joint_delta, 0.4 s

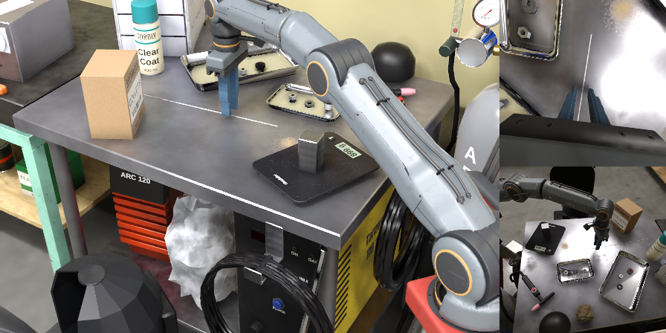R joints 75 60 36 0 83 -31, 297 -780 24, 1 0 -100, 69 72 0, 26. Torso joints 474. Camera 679 710 916, -23 -79 -57, -95 30 -3

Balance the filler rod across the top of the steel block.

R500502510500489500500
